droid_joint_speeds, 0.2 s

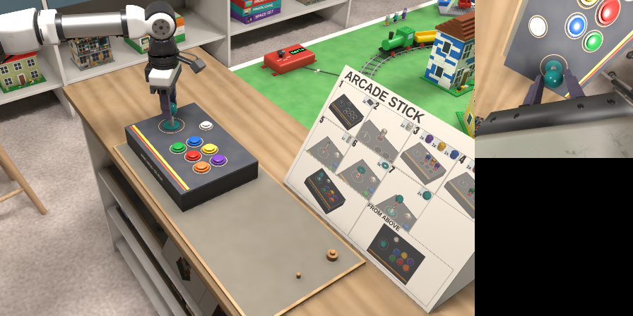R joints -57 99 91 89 81 89 18, 786 121 115, 0 0 -100, -77 -64 0, 41. Torso joints 580. Camera 252 -716 773, 51 57 -64, 74 -67 0

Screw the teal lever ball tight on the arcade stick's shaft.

[0.01, 0.10, 0.10, 0.00, -0.10, -0.09, -2.12, 0.62, 0.000]
